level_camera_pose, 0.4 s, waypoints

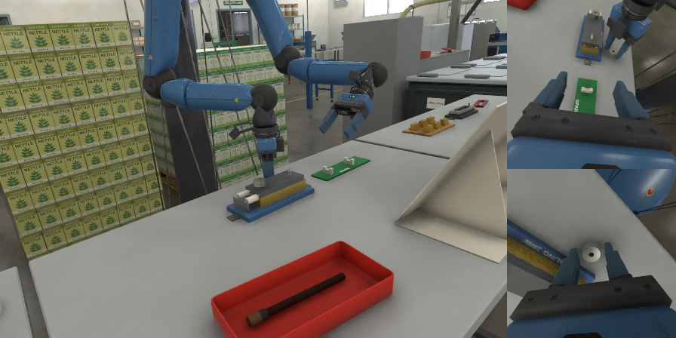R 14 368 896, 0 100 0, 2 0 100, 44. L 215 262 957, -64 59 -50, -62 0 79, 80. Base. Camera 390, -3 35 94, 100 8 0
R503592474500600500502500600044 L554565489436559450438500579080 B500500500

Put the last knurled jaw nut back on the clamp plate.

R503594474500600500503500600004
